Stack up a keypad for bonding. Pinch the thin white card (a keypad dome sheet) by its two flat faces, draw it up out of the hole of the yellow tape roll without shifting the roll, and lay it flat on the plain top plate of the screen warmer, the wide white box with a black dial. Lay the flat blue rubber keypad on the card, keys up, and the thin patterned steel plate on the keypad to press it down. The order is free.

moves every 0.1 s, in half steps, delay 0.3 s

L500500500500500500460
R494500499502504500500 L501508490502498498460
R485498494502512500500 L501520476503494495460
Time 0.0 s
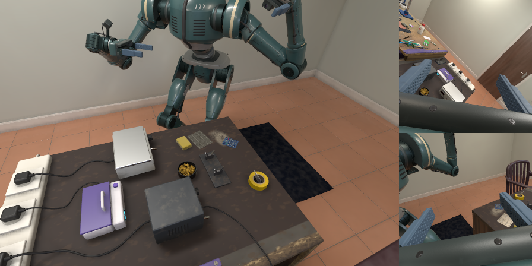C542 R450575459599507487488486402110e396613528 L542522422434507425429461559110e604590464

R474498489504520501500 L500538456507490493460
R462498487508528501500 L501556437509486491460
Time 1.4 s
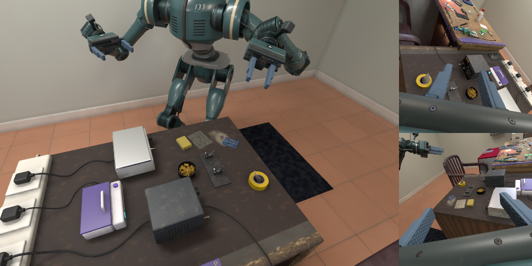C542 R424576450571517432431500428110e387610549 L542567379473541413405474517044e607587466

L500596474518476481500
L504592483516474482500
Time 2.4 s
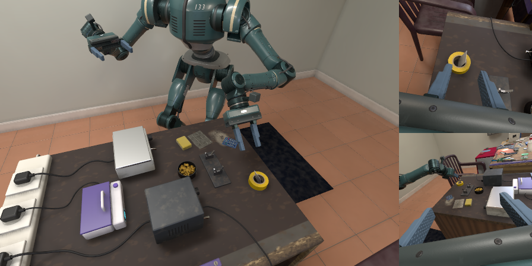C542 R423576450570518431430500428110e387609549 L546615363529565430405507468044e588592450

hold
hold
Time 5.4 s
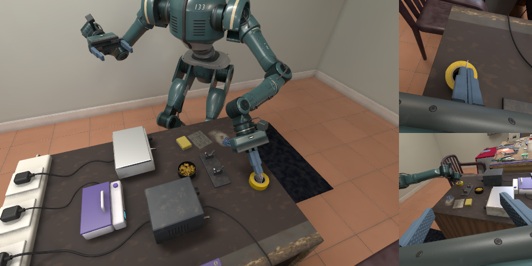C542 R423576450570518431430500428110e387609549 L553627351533567433408508463000e583590445

L500470498
L500482498
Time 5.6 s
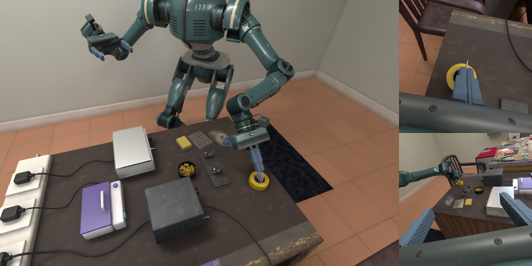C542 R423576450570518431430500428110e387609549 L553624351533567433408507463000e584588444

hold
hold
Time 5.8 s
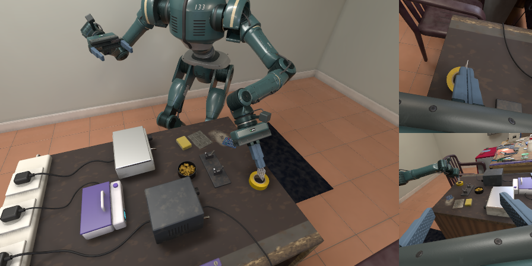C542 R423576450570518431430500428110e387609549 L552619351532567433408507463000e584586443

hold
L494482501
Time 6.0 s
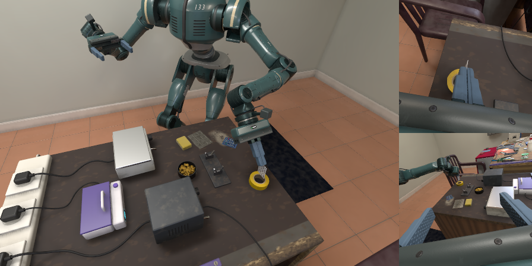C542 R423576450570518431430500428110e387609549 L553617351532567433408507463000e584585443

L484464504499502504500
L447462511500510512500
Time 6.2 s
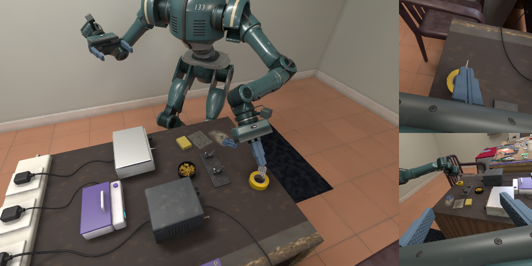C542 R423576450570518431430500428110e387609549 L552617351532567433408507463000e584585443

L412472518501518520500
L390484521502524526500
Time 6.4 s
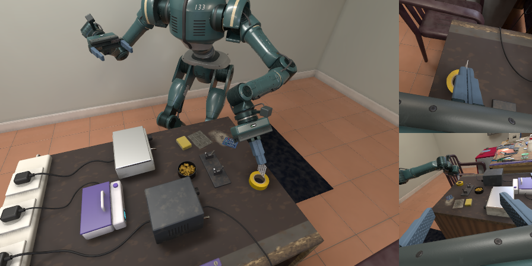C542 R423576450570518431430500428110e387609549 L551613351531567432407506463000e584584443

L384490522500526528500
L382496524500524528500
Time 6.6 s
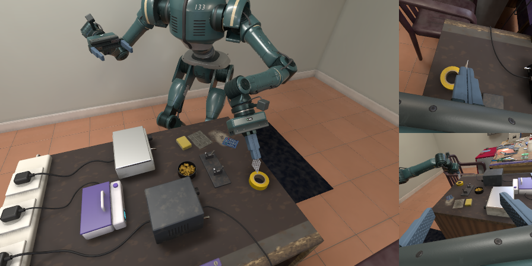C542 R423576450570518431430500428110e387609549 L544611352525568431405502467000e584584442

L382496524502524528500
L382496524502526526500
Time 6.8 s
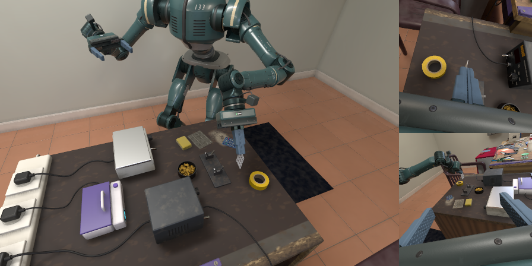C542 R423576450570518431430500428110e387609549 L532609355511570430403492476000e582585442

L383494526500526526500
L383494526500526528500
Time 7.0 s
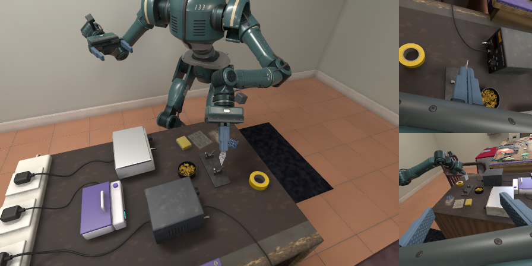C542 R423576450570518431430500428110e387609549 L516609358494571430403479487000e577588441

L383494526502526528500
L384494526502524528500
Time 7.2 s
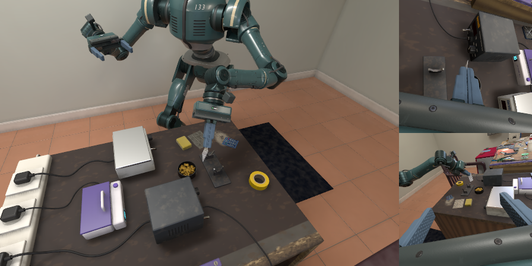C542 R423576450570518431430500428110e387609549 L507608360484570430404473494000e575589440

L383492528500524528500
L385494530500526528500
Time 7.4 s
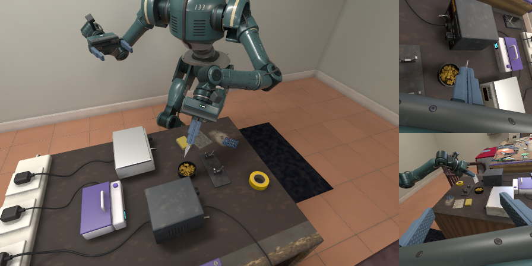C542 R423576450570518431430500428110e387609549 L491607363467567434408460506000e568592439

L389496529500524526500
L393500527501522524500e449510499
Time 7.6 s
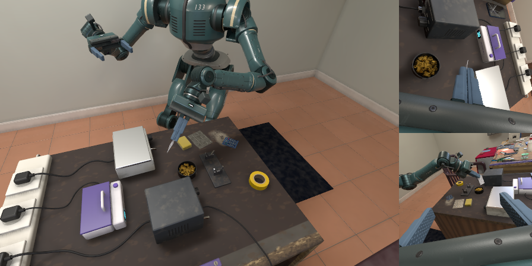C542 R423576450570518431430500428110e387609549 L481607365457564436413453511000e566593439

L401502526501520520500
L424504519500514516500
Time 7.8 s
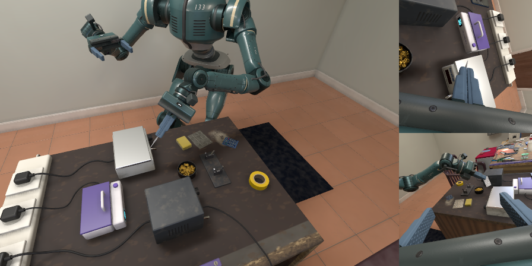C542 R423576450570518431430500428110e387609549 L466606369442558442421442521000e557596439

L449504513499510510500
L475502508
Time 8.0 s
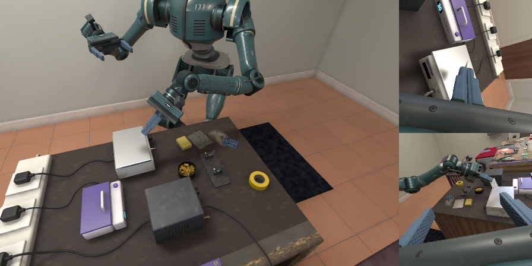C542 R423576450570518431430500428110e387609549 L457606371436554446426438525000e555597439

L492500503
hold
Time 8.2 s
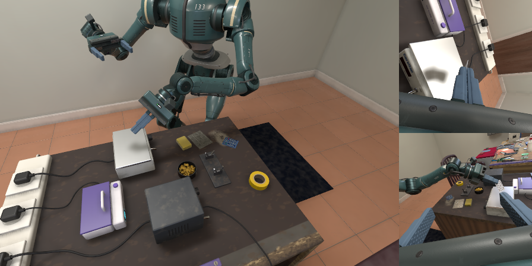C542 R423576450570518431430500428110e387609549 L450607373431551449431434529000e550598439

hold
L502512498500500502500
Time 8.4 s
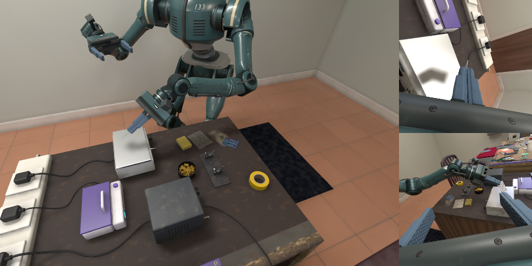C542 R423576450570518431430500428110e387609549 L448607374429550450432433530000e548598440

L503524495
L503528494
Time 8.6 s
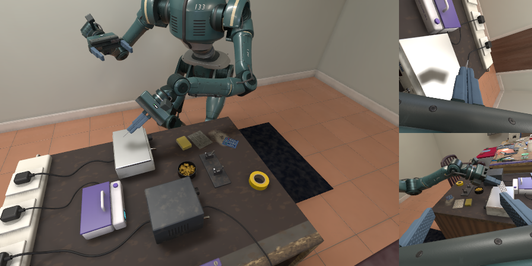C542 R423576450570518431430500428110e387609549 L448607374429550450432433530000e548598440

L501526496
L500522498
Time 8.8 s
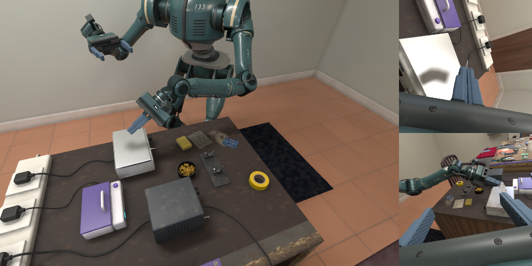C542 R423576450570518431430500428110e387609549 L448609373429550450432433530000e548599440

L500516500
L500508500
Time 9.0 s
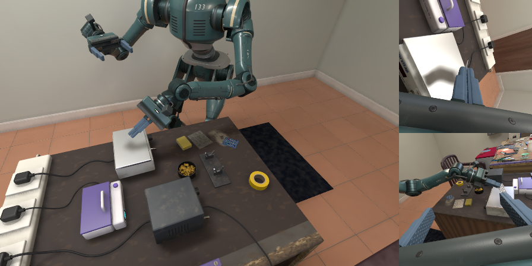C542 R423576450570518431430500428110e387609549 L448612373429549450432433530000e548599440

hold
hold
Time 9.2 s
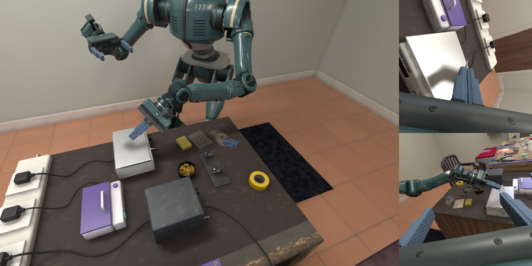C542 R423576450570518431430500428110e387609549 L448614372429549450432433530000e548600441

L500502500500500500514
hold
hold
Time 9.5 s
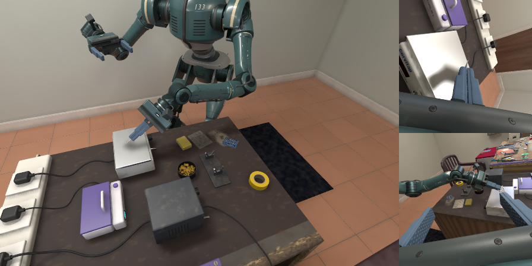C542 R423576450570518431430500428110e387609549 L448614373429549450432433530000e548601441

hold
L504502497
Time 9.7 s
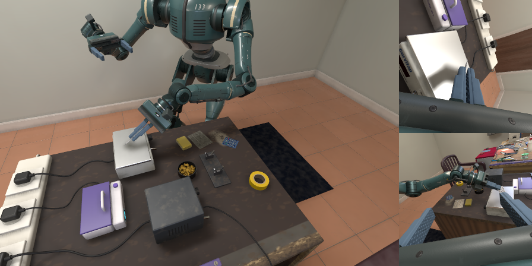C542 R423576450570518431430500428110e387609549 L448614373429549450432433530006e548601441

L513506494
L521510491
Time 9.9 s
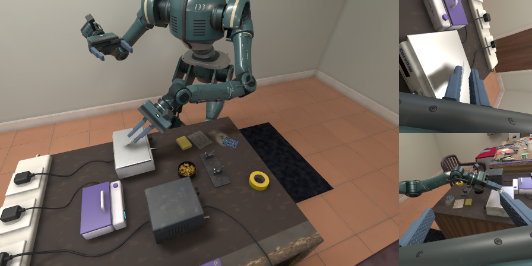C542 R423576450570518431430500428110e387609549 L448615373429549450432433530014e548601441

L521512491
L521512489
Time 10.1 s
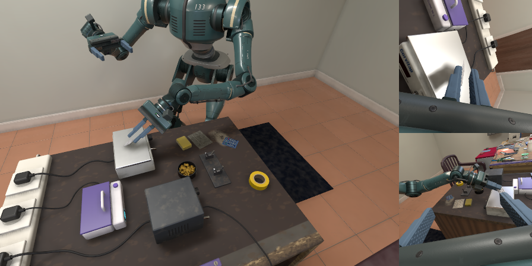C542 R423576450570518431430500428110e387609549 L449615372429549450432433530014e549601441

L525508489
L527496490500500498500
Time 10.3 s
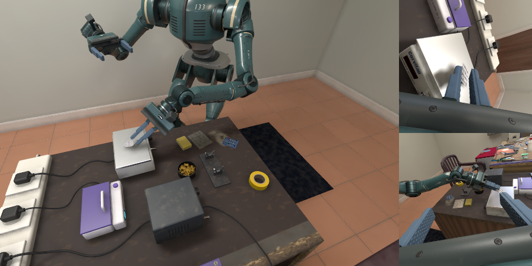C542 R423576450570518431430500428110e387609549 L451616371429549450432433530014e550601442

L523480493497502496500
L516474500493508491500
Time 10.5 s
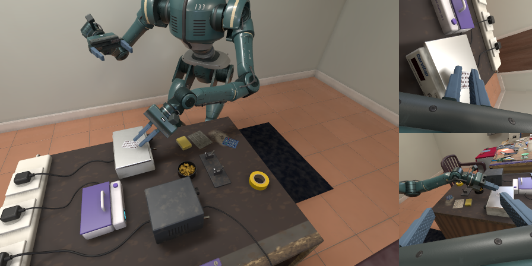C542 R423576450570518431430500428110e387609549 L454617370429549450432433530014e552601442

L506480511486514486500
L501490520481520480500
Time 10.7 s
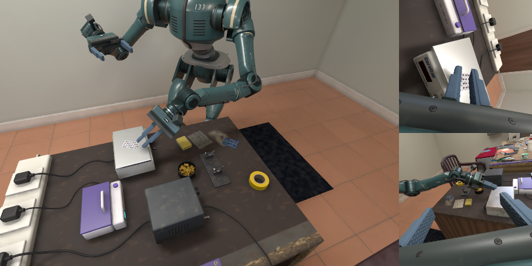C542 R423576450570518431430500428110e387609549 L457615369429550450432434531014e554600441

L499494522481522476500
L501496522481520476500
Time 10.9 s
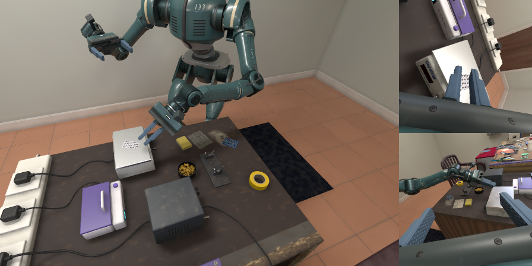C542 R423576450570518431430500428110e387609549 L458613369429551451430437535014e555599441

L499498522479520477500
L499496522479522479500
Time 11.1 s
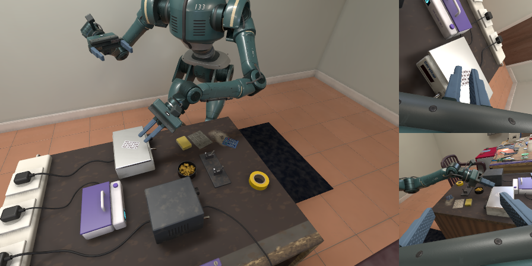C542 R423576450570518431430500428110e387609549 L458612372430554453429448547014e557596439

L501496522481522478500
L501498520481520476500
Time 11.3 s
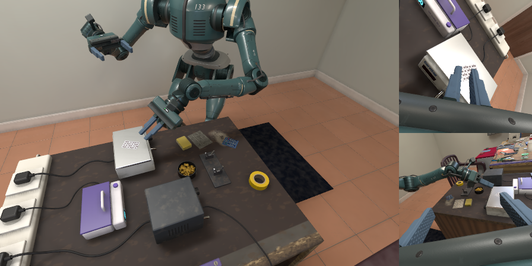C542 R423576450570518431430500428110e387609549 L458612374431556453428456554014e558595439

L499496520481518478500
L500498518483516482500
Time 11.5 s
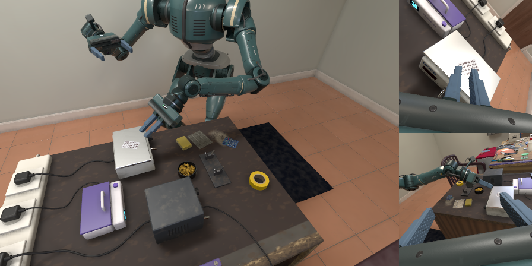C542 R423576450570518431430500428110e387609549 L458612377432558455430470565014e559593438

L502498512488512488500
L501500506495508491500
